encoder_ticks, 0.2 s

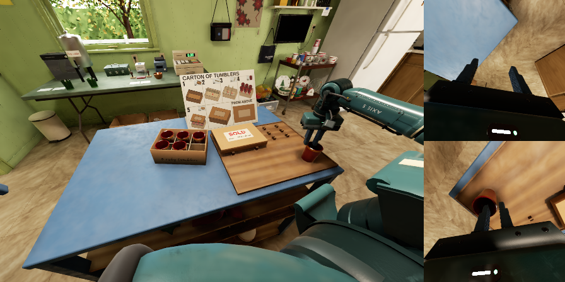R joints 107 99 -104 96 -96 95 -145, 309 -588 103, -4 -6 -100, 62 78 -8, 21. L joints 103 72 -88 114 -91 90 -123, 445 328 198, 27 0 -96, -24 97 -7, 68. Torso joints 335. Base. Head -27 40. Camera 105 -38 472, 68 -35 -65, -45 -89 0
3266,3180,864,3140,954,3133,398,21,3216,2863,1050,3349,1014,3070,653,68,335,0,0,2048,1741,2505

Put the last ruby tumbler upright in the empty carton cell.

3246,3179,846,3137,956,3099,399,21,3216,2864,1050,3349,1014,3070,653,68,335,0,0,2048,1742,2505
